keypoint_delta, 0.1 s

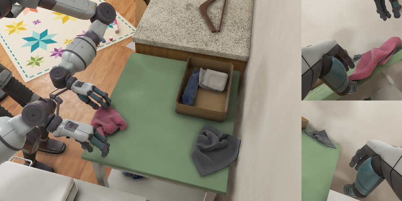R -207 950 578, 38 91 -14, 85 -41 -34, 55, tips 21 21 153, 30 96 154, 6 96 154. L -233 1061 872, 65 69 -32, -62 73 30, 41, tips 22 -28 153, 30 -88 154, 6 -89 154. Camera 1079, 0 76 65, 100 1 0

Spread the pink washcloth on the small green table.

R500500500497502502504498499t500500500i500499500m500499500 L506492497491504505489515505t500495499i500503500m500502500
